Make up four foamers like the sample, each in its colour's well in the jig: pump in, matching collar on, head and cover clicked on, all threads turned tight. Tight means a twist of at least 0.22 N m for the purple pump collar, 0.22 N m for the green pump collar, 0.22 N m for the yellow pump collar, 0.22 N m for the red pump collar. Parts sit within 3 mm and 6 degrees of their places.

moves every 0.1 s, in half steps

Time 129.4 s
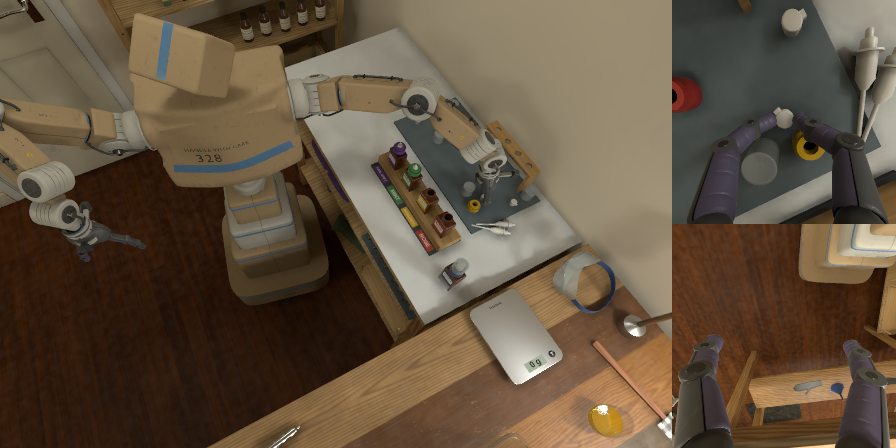C564 R342737343500600500597500525126t500426646i500574647e307648384 L617773409524597500496501400016t500517646i500485647e549686432

L469420504496490503500t500489495i500517492
L454408505495474504500t500488495i500518492
L451416508491448509500t500487495
L454434510487426511500t500488495
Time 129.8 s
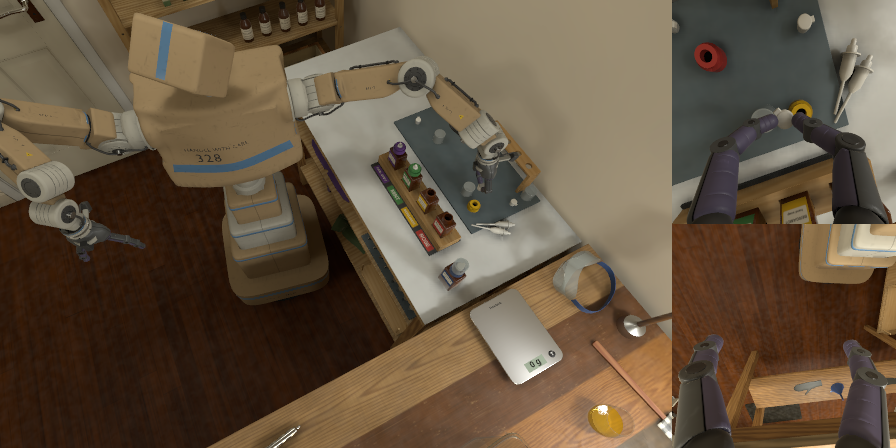C564 R342737344500600500597500525126t500426646i500574647e307648384 L609756410521598500522495403014t500516645i500486646e546673437

L455448508487414516500
L453456507489412517500
L451462508490410515500
L448464509493410514500
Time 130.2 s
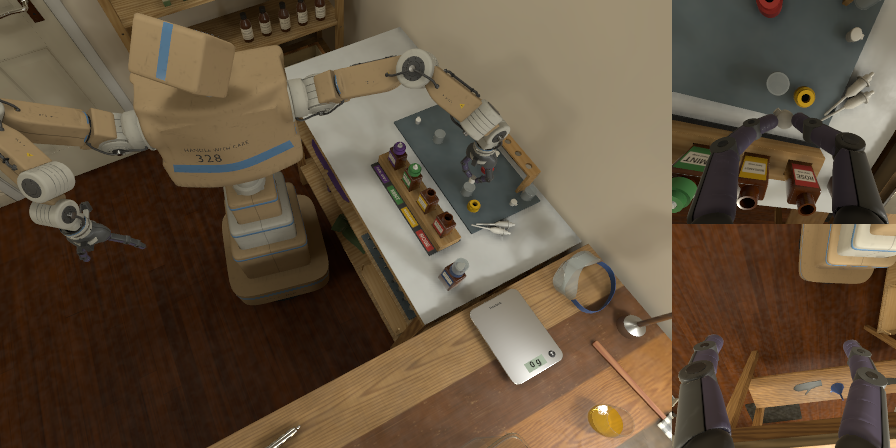C564 R342737343500600500597500525126t500426646i500574647e307648384 L600748411511599501575493435013t500516645i500486646e545669440

L444468511495410513500e493482501
L444470511497410514500e487474502
L444474511500410513500e485472503
L442476512502408513500e485472503
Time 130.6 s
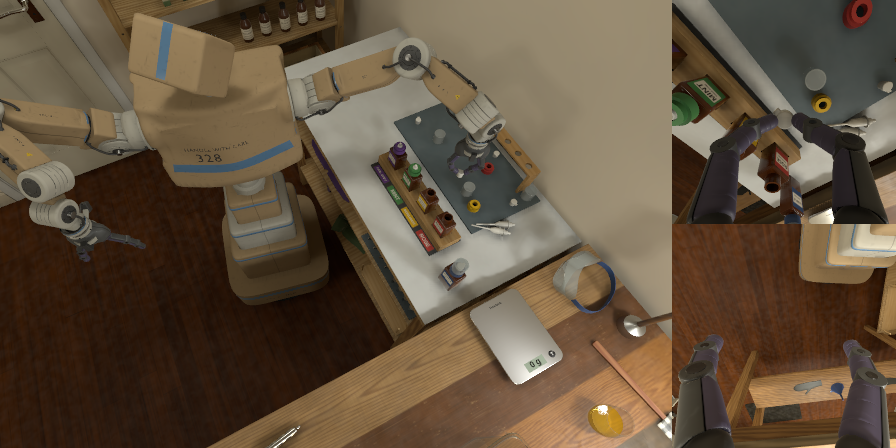C564 R342737343500600500597500525126t500426646i500574647e307648384 L588743413500600503600500493013t500516645i500486646e543664442

L440480511504408514500e486474506
L441482514507410513500e485476508
L441482514510410512500e486478509
L441484514511410513500e488480510
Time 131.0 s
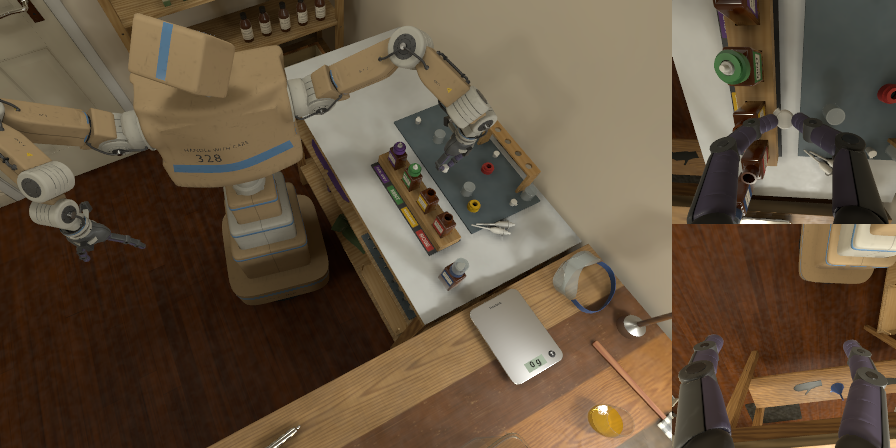C564 R342737343500600500597500525126t500426646i500574647e307648384 L576740415490599504584506554013t500516645i500486646e539659446

L442484512514410512500e488482510
L441486514517412511500e489484512
L434486513517418511500e489486521
L434488513514430507500e489486530
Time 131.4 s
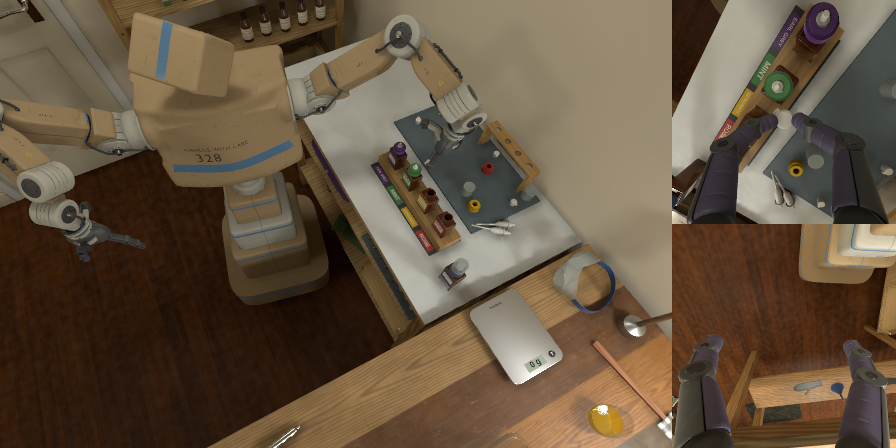C564 R342737343500600500597500525126t500426646i500574647e307647384 L564737418479598506538502593013t500516645i500486646e537656450

L443498513511454506500e494494533
L459506510505480503500
L477508506
L492502503499498502500
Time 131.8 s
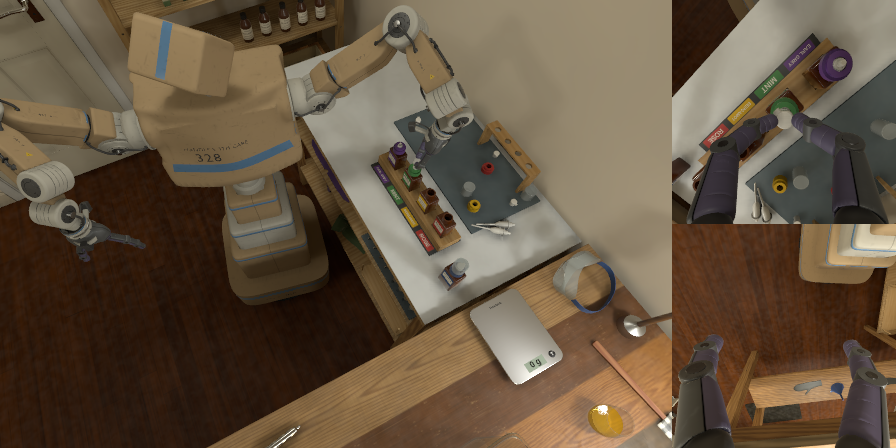C564 R342737343500600500597500525126t500426646i500574647e307647384 L557738419477597506523499597013t500516645i500486646e537655456

hold
hold
L499500502500504504500t500485494i500521491
L500506500499506506500t500477488i500532482
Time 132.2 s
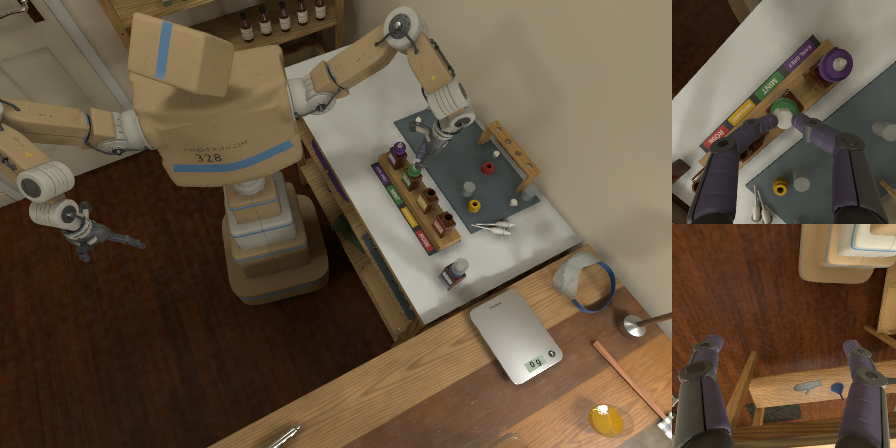C564 R342737344500600500597500525126t500426646i500574647e307647384 L557739419475597506524500597013t500516645i500486646e537656456

L500510500497504505500t500474487i500535479
L499512502t500474486i500536478
Lt500478489i500530482
Lt500477488i500530482
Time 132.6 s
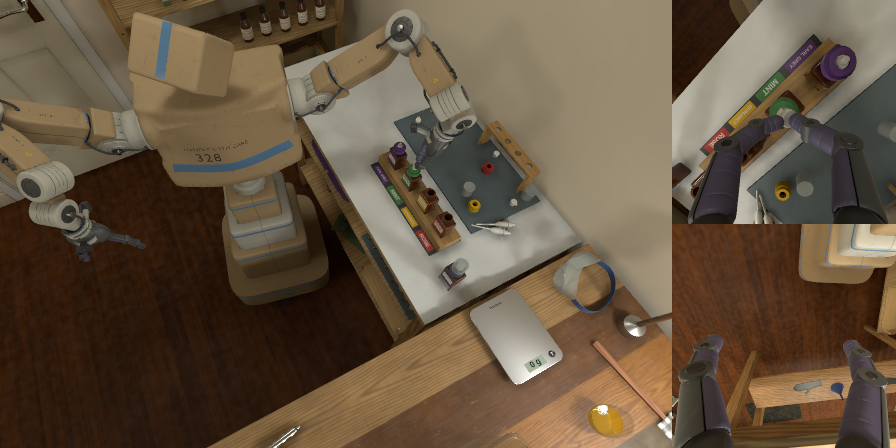C564 R342737344500600500597500525126t500426646i500574647e307647384 L557741419473596505525502597004t500514645i500493643e538657455

hold
L497502501
hold
L499498502
L499494502
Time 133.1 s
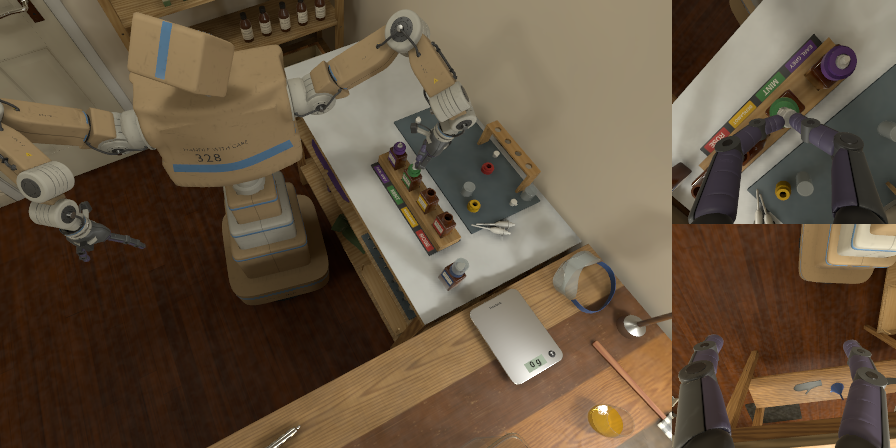C564 R342737343500600500597500525126t500426646i500574647e307647383 L557740419473596505525502597004t500514645i500493643e538657455

L499490502
L499486502
hold
hold
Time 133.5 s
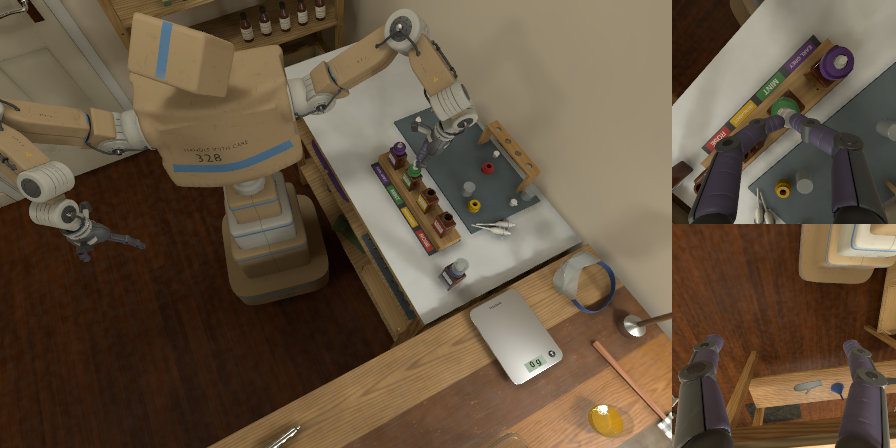C564 R342737343500600500597500525126t500426646i500574647e307647384 L557739419473596505525502597004t500514645i500493643e537656455

hold
L499492502499486502500t500478489i500526484e496498503
L501488503497470505500t500481491i500522487e495498513
L502486505494450511500t500484492i500519489e502508530
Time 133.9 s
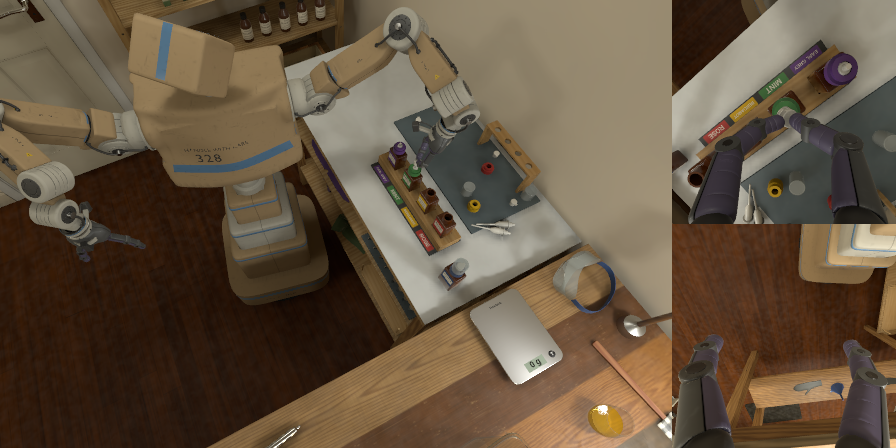C564 R342737343500600500597500525126t500426646i500574647e307648384 L558738419471596500511504599004t500514645i500493643e537656456

L501486507494436515500t500485493i500517491e506516544
L501492507495436518500t500487494i500515492e511524544
L502498505498446517500i500514493e510526537
L501508503498462512500t500488495i500513494
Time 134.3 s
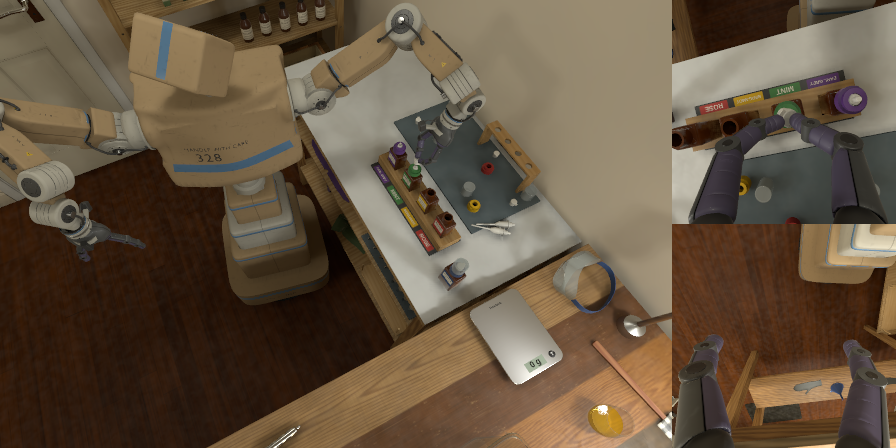C564 R342737344500600500597500525126t500426646i500574647e307648384 L558737419463591483469505595004t500514645i500493643e539660465

L499514502499478506500t500489495i500512494e507516517
L499510502501492503500
L496502503
L496500503500500500500i500511495
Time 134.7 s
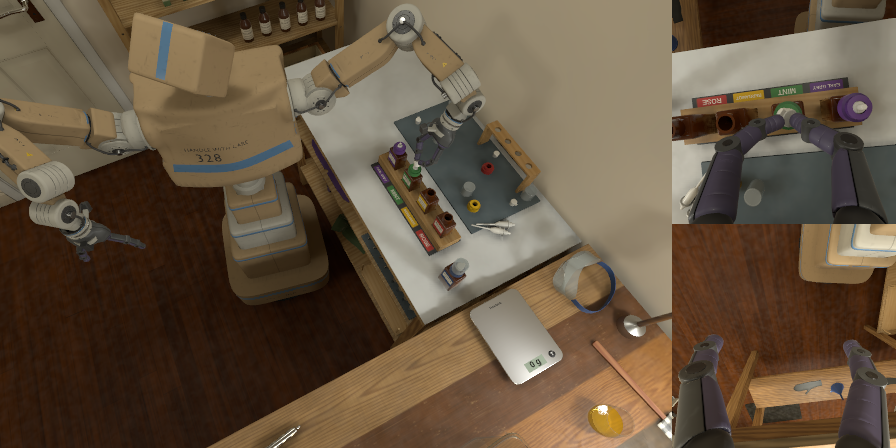C564 R342737343500600500597500525126t500426646i500574647e307648384 L558739419462591481463504593004t500514645i500493643e539662467

hold
Lt500487494i500515493
L497500501505504498500t500479489i500526484
L497502501509508496500t500476487i500529481
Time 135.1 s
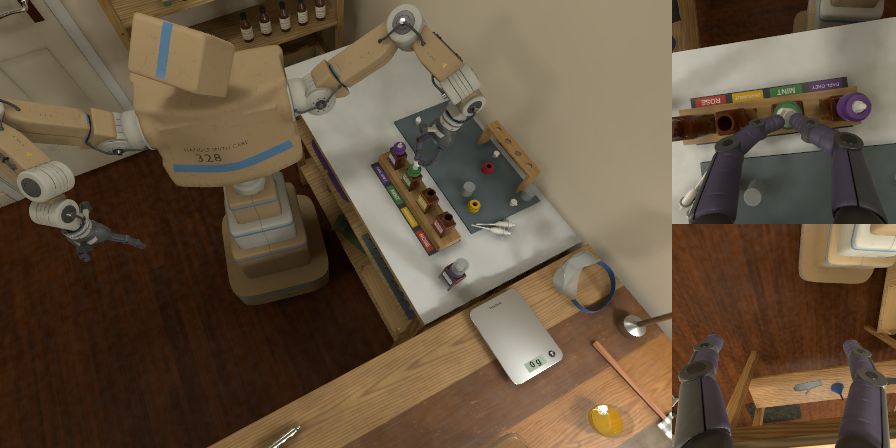C564 R342737344500600500597500525126t500426646i500574647e307648384 L558739419462591483464502593004t500514645i500493643e539662466

L497508501
L496514503503504499500
hold
hold
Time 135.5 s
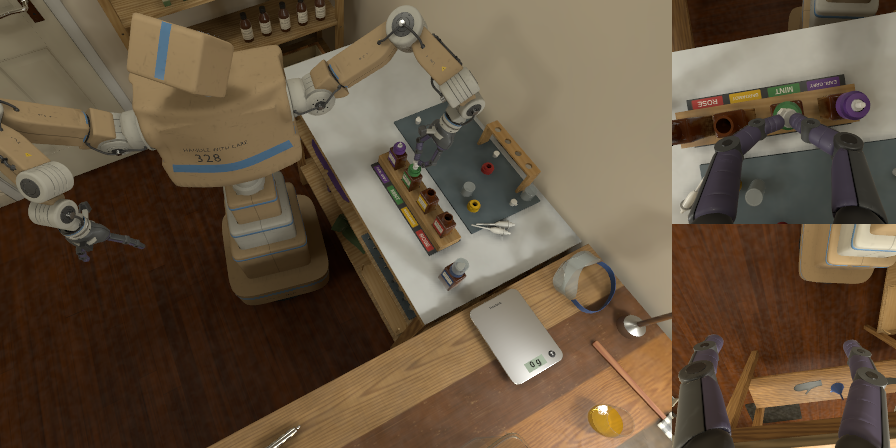C564 R342738343500600500597500525126t500426646i500574647e307648384 L558739419463592485466501594004t500514645i500493643e539661464

hold
hold
L500508504
L500502504
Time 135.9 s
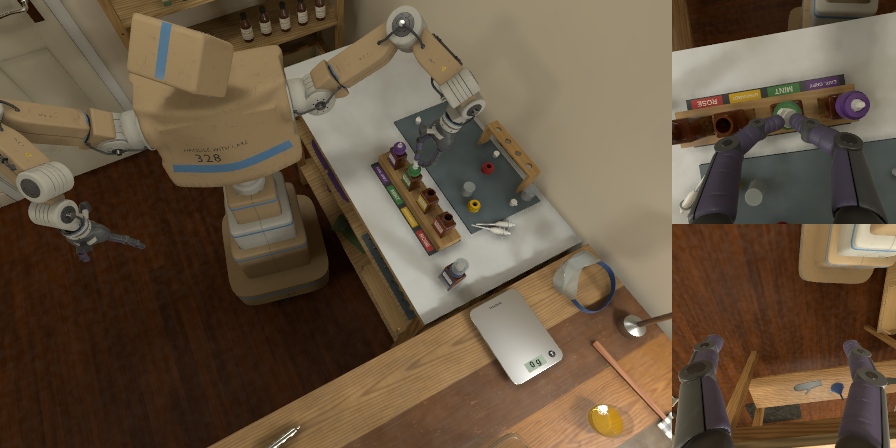C564 R342738343500600500597500525126t500426646i500574647e307648384 L558739419463592486466501594004t500514645i500493643e539661464

L498498504
L498494504
L498492504
hold
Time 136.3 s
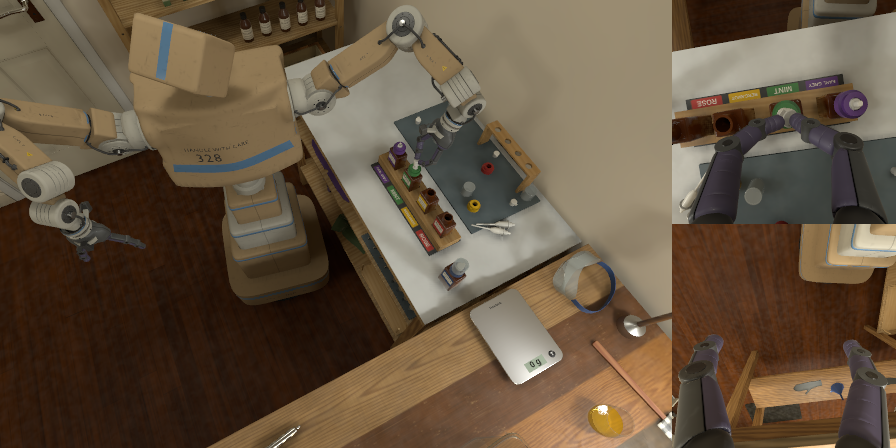C564 R342737343500600500597500525126t500426646i500574647e307648384 L558739420463592486466501594004t500514645i500493643e539660464

hold
hold
L497500501
L496504503
L496508503
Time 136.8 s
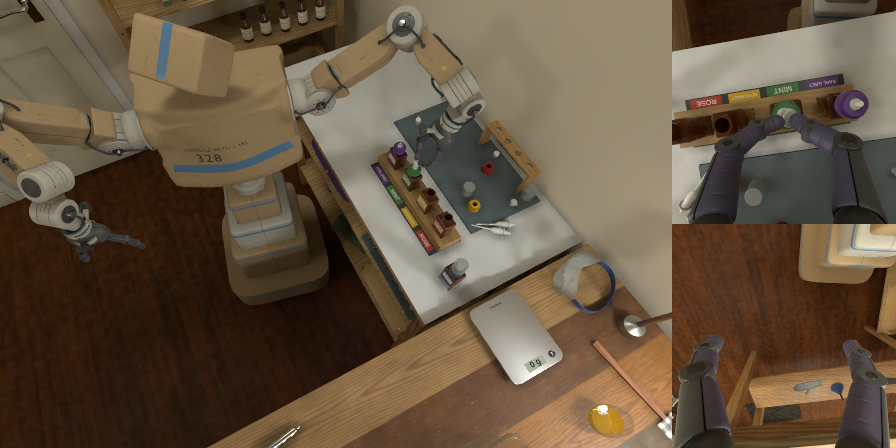C564 R342737343500600500597500525126t500426646i500574647e307648384 L558739420463592486466501594004t500514645i500493643e539660464

L497510501
L497510501
hold
hold
hold
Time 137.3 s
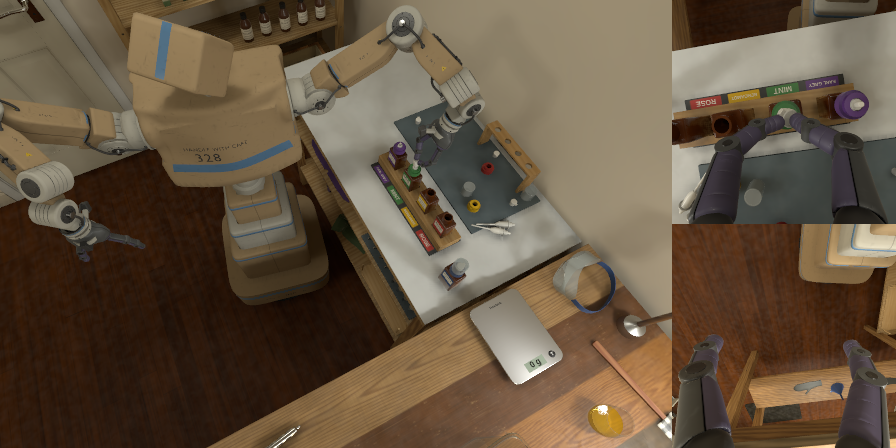C564 R342737343500600500597500525126t500426646i500574647e307648383 L558739420463592486466501594004t500514645i500493643e539661464

L497504501
L497500501
L497494501
L499490502
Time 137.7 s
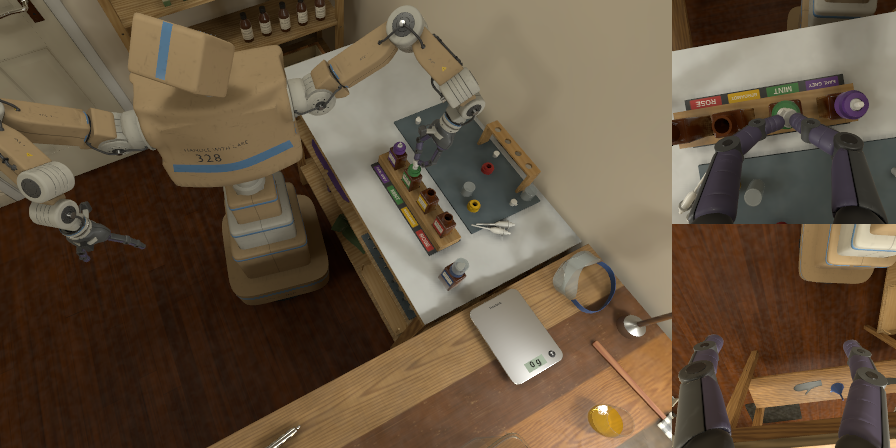C564 R342737343500600500597500525126t500426646i500574647e307648384 L558739419463592486466501594004t500514645i500493643e539660464

L496490503
L496492503
hold
hold
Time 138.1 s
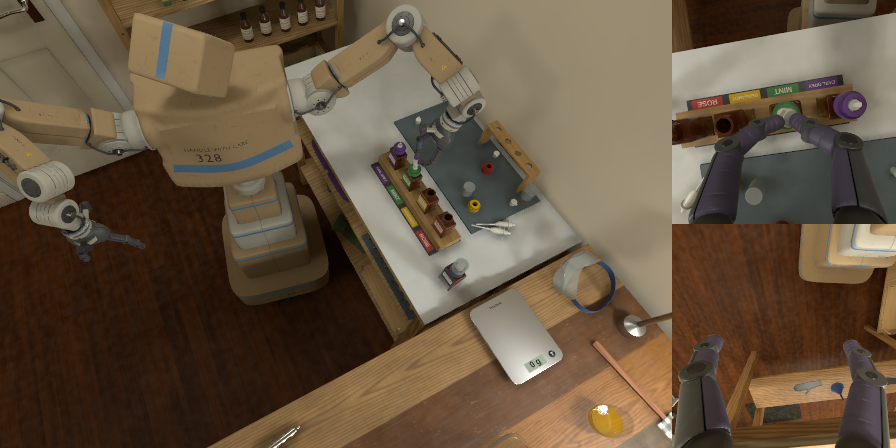C564 R342737343500600500597500525126t500426646i500574647e307648384 L558738419463592486466501594004t500514645i500493643e539660464

L498492499513518493500
L497486494525538486500
L491482486538562479500
L486484484547578475500e446458350
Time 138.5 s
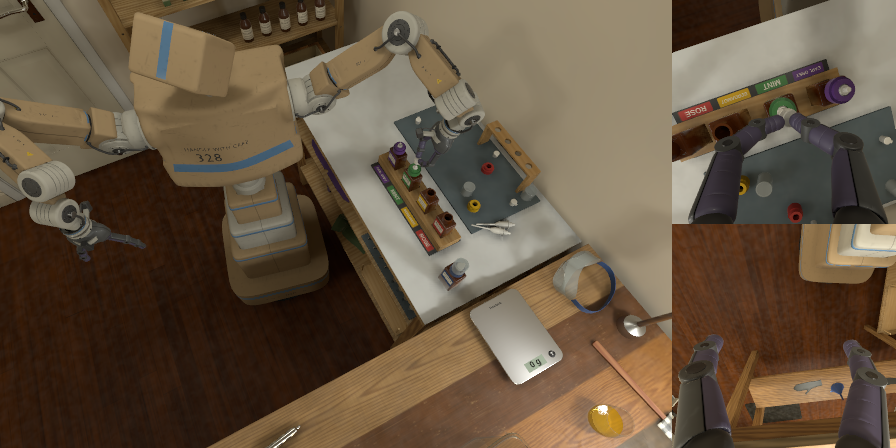C564 R342737343500600500597500525126t500426646i500574647e307648384 L558736419471595510491487599004t500514645i500493643e534652447

L485492485547578475500e454484372
L487498491542570477500e477506411
L490500497530550482500e493514449
L493500501519532490500e501514469
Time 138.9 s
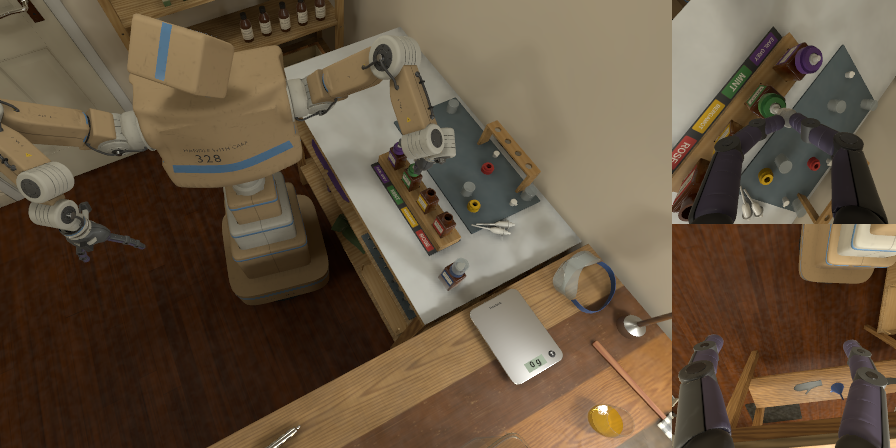C564 R342737343500600500597500525126t500426646i500574647e307648384 L556736417500589545532457584004t500514645i500493643e528651428

L496500503509514496500
hold
hold
hold
hold
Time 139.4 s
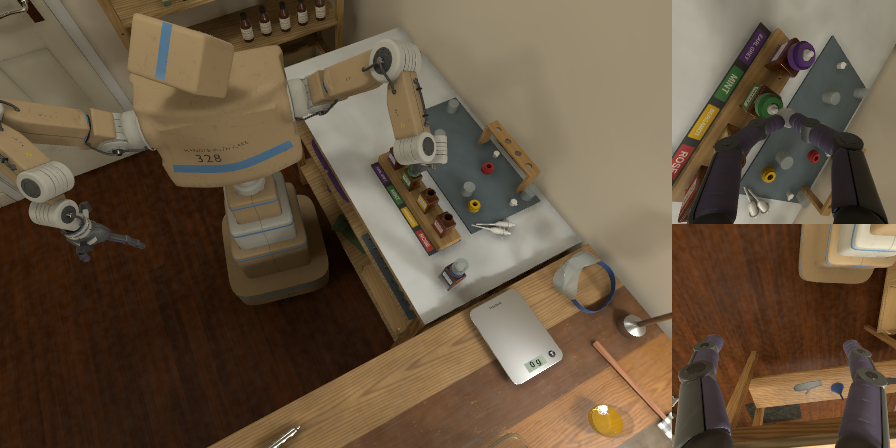C564 R342737343500600500597500525126t500426646i500574647e307648384 L556736417505587549536453580004t500514645i500493643e528652426

L499500502
L501500503
hold
hold
hold
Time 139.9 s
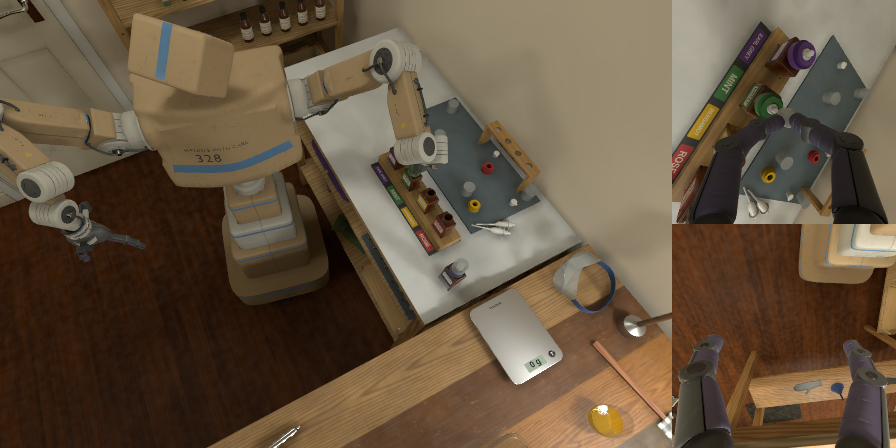C564 R342737343500600500597500525126t500426646i500574647e307648384 L556736417505587549536453580004t500514645i500493643e528652426

L495504502
L495510502
L496516500e500504491
L497516501e497502489
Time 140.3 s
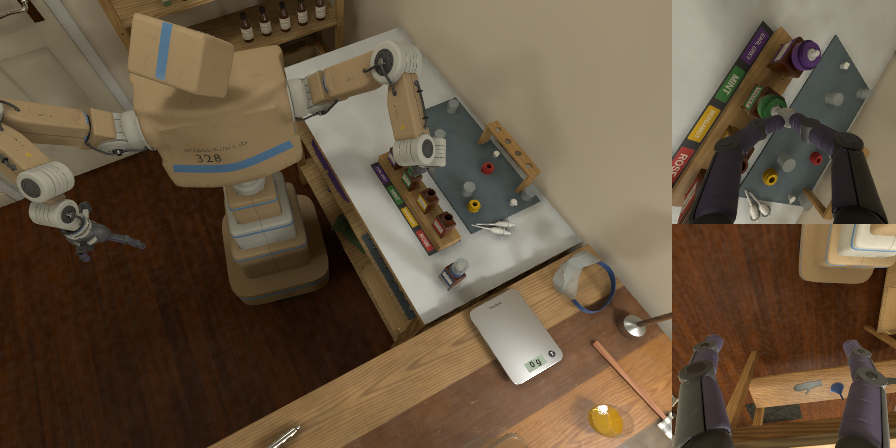C564 R342737343500600500597500525126t500426646i500574647e307648384 L555739417505587549536453580004t500514645i500493643e529653426

L499514502
L499510502
L498506504
L498504504
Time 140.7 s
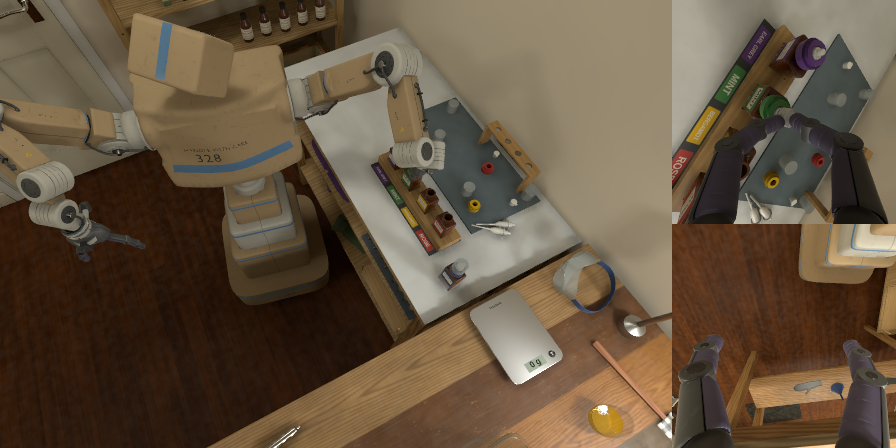C564 R342737343500600500597500525126t500426646i500574647e307648384 L555741417505587549536453580004t500514645i500493643e529653425

hold
L499502502
hold
hold
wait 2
